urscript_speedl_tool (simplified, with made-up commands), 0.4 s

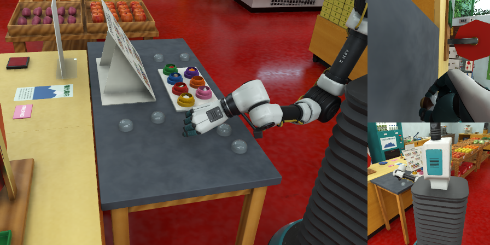R 50 605 881, -48 70 53, -74 0 -67, 10, tips 15 29 124, 15 64 126, 6 44 69, -10 41 61, -22 40 55. Base. Camera 1463, 3 55 84, 100 -5 0

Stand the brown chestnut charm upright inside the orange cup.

speedl(in_tool([0.023, 0.001, 0.026, 0.00, 0.00, 0.00]), a=5)
rq_move(255)
set_thumb([0.000, 0.000, 0.000])
set_index([0.000, 0.000, 0.000])
set_middle([0.000, 0.000, 0.000])
set_ring([0.000, 0.000, 0.000])
set_little([0.000, 0.000, 0.000])
set_base([0.000, 0.000, 0.000])
